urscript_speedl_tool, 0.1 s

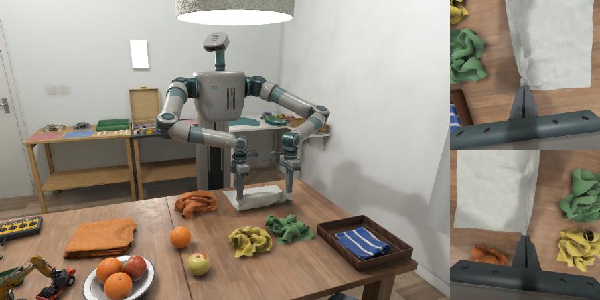R 73 621 1175, 2 100 -7, 30 -7 -95, 2. L 325 629 1259, 2 100 -6, -29 7 95, 2. Base. Camera 712, 0 32 95, 100 0 0

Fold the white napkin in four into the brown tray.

speedl(in_tool([0.003, -0.079, -0.077, -0.18, -0.07, 0.00]), a=5) # right
rq_move(255) # right
speedl(in_tool([-0.002, 0.062, -0.060, 0.13, -0.01, 0.00]), a=5) # left
rq_move(255) # left
set_base([0.000, 0.000, 0.00])
